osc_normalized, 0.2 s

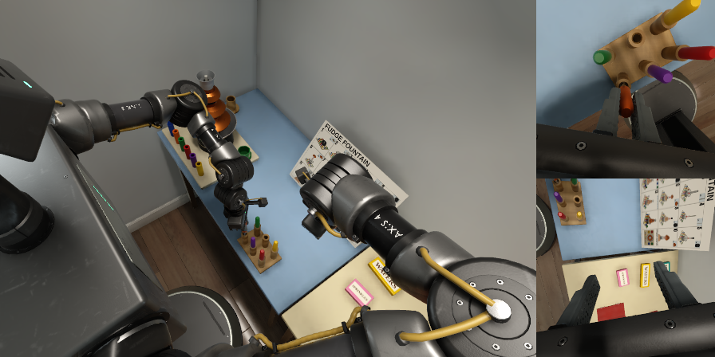R 505 -168 1226, 33 13 -94, 93 11 34, 68. L 426 57 902, 12 -12 -98, -71 -70 0, 15. Base. Camera 182 -312 1867, 37 41 -83, 78 -63 4

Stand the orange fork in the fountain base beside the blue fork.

[0.000, 0.000, 0.000, 0.000, 0.000, 0.000, -0.23, 0.000, 0.001, 0.196, 0.000, 0.000, 0.000, 0.84, 0.000, 0.000, 0.000]
